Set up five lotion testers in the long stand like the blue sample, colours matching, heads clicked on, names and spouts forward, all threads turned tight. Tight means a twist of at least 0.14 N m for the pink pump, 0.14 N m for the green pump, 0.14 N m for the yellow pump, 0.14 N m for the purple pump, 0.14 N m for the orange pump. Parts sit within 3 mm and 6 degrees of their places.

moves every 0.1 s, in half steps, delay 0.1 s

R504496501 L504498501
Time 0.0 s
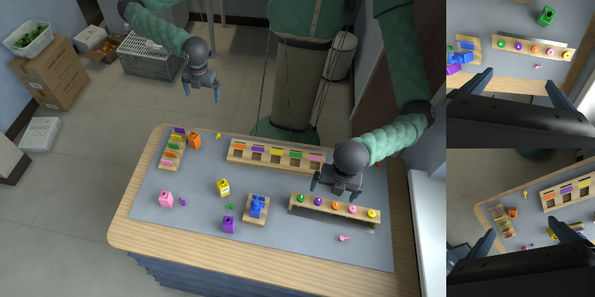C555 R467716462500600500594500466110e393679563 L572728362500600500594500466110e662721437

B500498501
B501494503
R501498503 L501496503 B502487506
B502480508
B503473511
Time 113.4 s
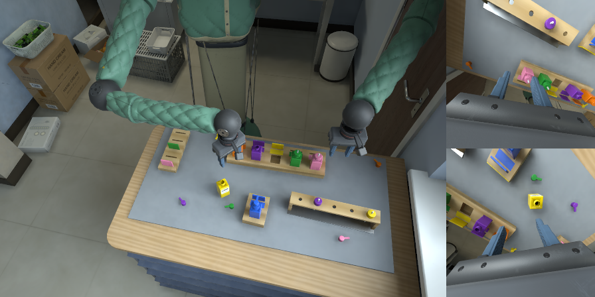C555 R489744405500600500417500444062e376702460 L590736402500600501400500499044e656637502

R471562470498518499500 L559516405498402499500e453516431
R484560485498508499500 L558514407499402497500e449518430
R494552498 L558516407498402499500e443524423
R497530501 L554520413498410499500e441530424
R499514504 L547532426498422499500e439534428
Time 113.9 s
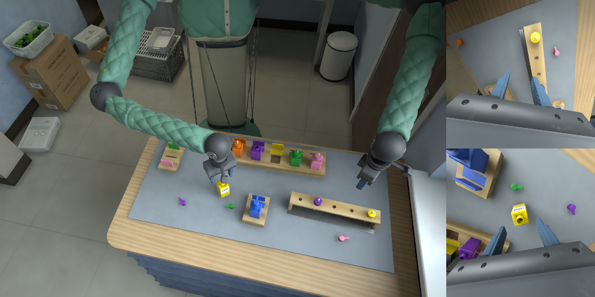C555 R482759396500600501410501457062e375707464 L606741376499600500439500420044e647639488

L536542439499436497500
L524552460499456497500
L513554477498474499500
L507546494498488499500
L502530501
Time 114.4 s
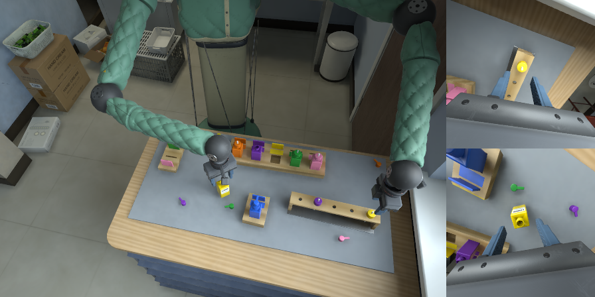C555 R482761396500600500410500457062e375708464 L615754361500600500487500401044e637647477

L497512503
hold
hold
hold
R499512502 L499514502
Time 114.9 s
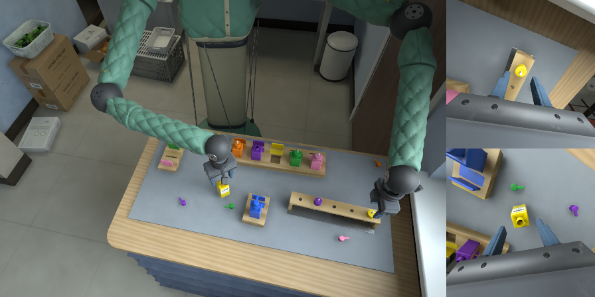C555 R482761396500600500410500457062e375708464 L615758360500600500488500401044e636650476

R499528502 L499530502e467534468
R499542502 L499542502e464538470
R499548502 L499538502e466534472
R497546501 L499530504
R497536501 L497512503500502500479
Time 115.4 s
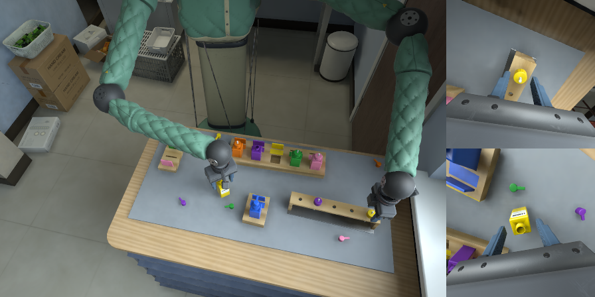C555 R482770396500600501410500457062e376711466 L616767360500600500488500401044e634654474

R499524504 L497502503
R499514504500502500474
hold
L499496504
hold
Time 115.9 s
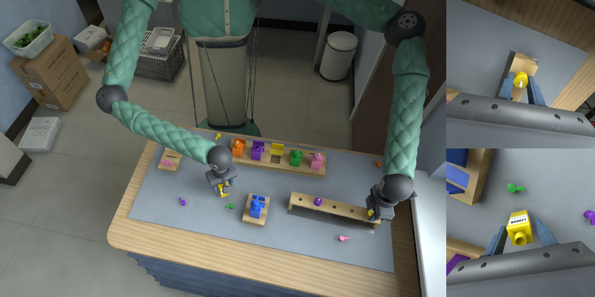C555 R483777396500600501409500458048e377713467 L616769360500600500488500401027e633655474

R497496501498500499495 L499496504500500500493
L499496502500500500504
L499492504
L497478503
R499494502 L499462502
